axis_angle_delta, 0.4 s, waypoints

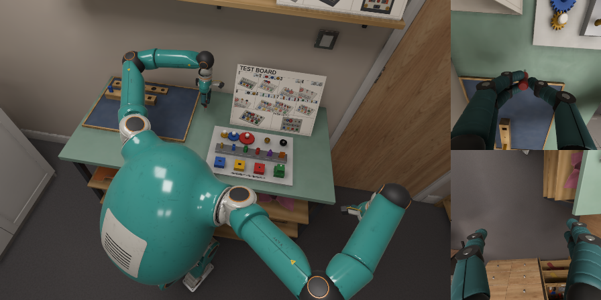R 272 -555 1013, 0 0 -100, 89 46 0, 126, tips 0 -75 146, 12 74 147, -12 74 147. L 473 223 950, 1 2 -100, -88 -48 -2, 4, tips 0 10 145, 12 -11 146, -12 -11 146. Base. Camera -239 -380 1824, 50 33 -80, 60 -79 5

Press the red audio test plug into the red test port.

right position: 0.0 0.0 0.0; rotation: 0.83 -0.55 0.03 0.1; index: 0.0 0.0 0.0; middle: 0.0 0.0 0.0
left position: -1.1 -15.0 0.0; rotation: 0.37 -0.93 0.06 0.7; gripper: 0.0; thumb: 0.0 -1.4 -0.6; index: 0.0 1.2 -0.5; middle: 0.0 1.2 -0.5
base: 0.0 0.0 0.0
